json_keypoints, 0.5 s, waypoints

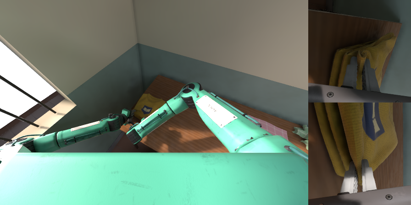R 462 28 841, 71 -38 -59, 51 -28 81, 8. L 533 158 842, 72 -39 -57, 51 -27 82, 9. Base. Head 0 54. Camera 128 2 1537, 58 0 -81, 0 -100 0
{"right": {"points": [376.6, 74.5, 911.0, 454.9, 32.4, 829.2, 469.5, 24.5, 852.2]}, "left": {"points": [446.5, 204.9, 910.9, 540.3, 154.1, 854.2, 525.6, 162.0, 830.2]}, "base": [0.0, 0.0, 0.000], "head": [0.001, 0.948]}

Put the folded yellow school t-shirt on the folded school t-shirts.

{"right": {"points": [376.7, 73.3, 912.7, 451.3, 33.7, 824.5, 474.4, 21.0, 861.4]}, "left": {"points": [448.3, 204.3, 912.9, 546.4, 151.2, 863.1, 523.1, 163.6, 825.2]}, "base": [0.0, -0.1, 0.000]}
